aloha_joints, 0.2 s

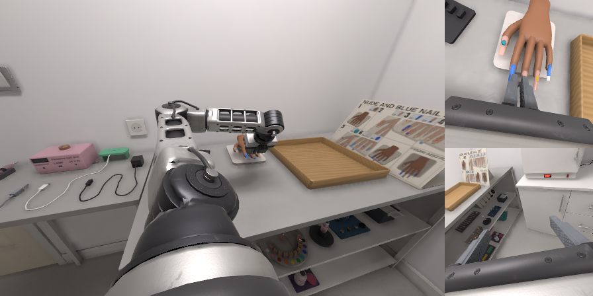R joints -4 60 47 135 -85 75 0, 379 -301 242, 76 49 -42, 55 -84 0, 110. L joints 64 103 -65 113 -123 93 99, 301 608 98, 3 62 -78, 100 -5 0, 7. Torso joints 313. Base. Head 78 27. Camera 59 90 396, 19 87 -45, 98 -21 0
[1.111, 1.799, -1.139, 1.978, -2.147, 1.624, 1.723, 0.06, -0.071, 1.047, 0.812, 2.351, -1.487, 1.302, -0.005, 1.00, 0.313, 0.000, 0.000, 0.000, 1.360, 0.471]

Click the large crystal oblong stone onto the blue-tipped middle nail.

[1.105, 1.738, -1.119, 1.962, -2.163, 1.670, 1.752, 0.00, -0.071, 1.045, 0.814, 2.352, -1.486, 1.304, -0.005, 1.00, 0.313, 0.000, 0.000, 0.000, 1.360, 0.471]
